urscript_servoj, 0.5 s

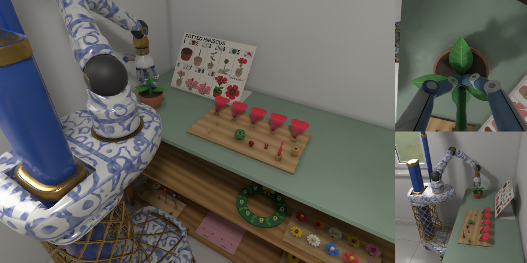R joints -71 55 -54 104 56 52 0, 452 243 116, 0 -1 -100, 99 -16 0, 11, tips 0 -6 147, 6 5 146, -23 13 146. Torso joints 582. Camera -336 -548 669, 67 43 -61, 54 -84 0
servoj([-1.2384, 0.9569, -0.9413, 1.8196, 0.9688, 0.9130, -0.0046])
rq_move(236)
set_thumb([0.000, -0.006, 0.147])
set_index([0.006, 0.005, 0.146])
set_middle([-0.023, 0.013, 0.146])
set_torso([0.582])

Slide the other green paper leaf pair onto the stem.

rq_move(224)
set_thumb([0.000, -0.010, 0.147])
set_index([0.009, 0.007, 0.147])
set_middle([-0.025, 0.014, 0.146])
